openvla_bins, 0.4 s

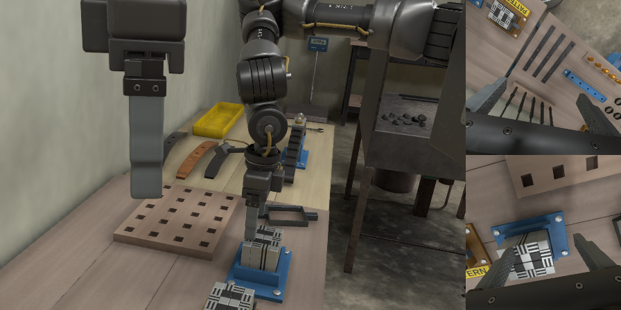R 45 132 886, -8 93 36, 23 -34 91, 92. L -68 -5 356, -8 93 36, 16 37 -91, 110. Base. Camera 537, 8 -93 -36

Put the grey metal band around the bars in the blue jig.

131 116 128 128 127 128 213 128 128 128 128 128 128 255 128 128 128
